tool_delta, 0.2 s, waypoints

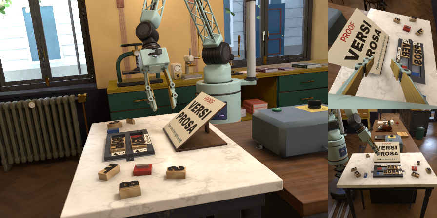R -21 229 1088, 15 85 -50, -96 1 -27, 68. Base. Camera 356, -2 23 97, 100 8 0

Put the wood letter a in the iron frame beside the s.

R459505482505511493500 B500500500
